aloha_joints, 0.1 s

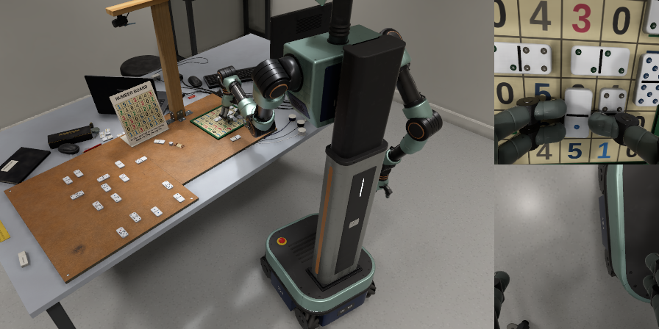R joints -46 10 78 14 -31 -89, 3 -310 446, 0 0 -100, 9 100 0, 126, tips 0 -75 146, 12 74 147, -12 74 147. L joints 25 -9 83 -5 -106 107, 544 158 764, 2 -7 -100, 25 -97 7, 18, tips 0 18 129, 12 -16 130, -12 -16 130. Torso joints 656. Base. Camera -887 825 1793, 68 -35 -64, -48 -88 -3
[0.430, -0.163, 1.451, -0.082, -1.859, 1.865, 0.14, 0.000, 0.018, 0.129, 0.012, -0.016, 0.130, -0.012, -0.016, 0.130, -0.807, 0.175, 1.353, 0.239, -0.549, -1.561, 1.00, 0.000, -0.075, 0.146, 0.012, 0.074, 0.147, -0.012, 0.074, 0.147, 0.656, 0.000, 0.000, 0.000]

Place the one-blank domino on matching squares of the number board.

[0.428, -0.163, 1.453, -0.083, -1.856, 1.864, 0.02, 0.000, 0.016, 0.129, 0.012, -0.014, 0.129, -0.012, -0.014, 0.129, -0.807, 0.175, 1.353, 0.238, -0.549, -1.561, 1.00, 0.000, -0.075, 0.146, 0.012, 0.074, 0.147, -0.012, 0.074, 0.147, 0.656, 0.000, 0.000, 0.000]
